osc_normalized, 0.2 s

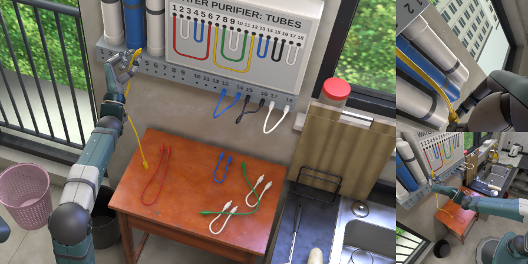R 652 137 601, 87 -37 32, 24 89 38, 3, tips 15 33 124, 16 58 126, 7 45 63. Base. Camera -333 -455 1649, 59 22 -78, 40 -91 4

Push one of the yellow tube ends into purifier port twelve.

[-0.004, 0.002, 0.024, 0.003, -0.010, 0.002, 1.00, 0.000, 0.000, 0.000, 0.000, 0.000, 0.000, 0.000, 0.000, 0.000, 0.000, 0.000, 0.000]
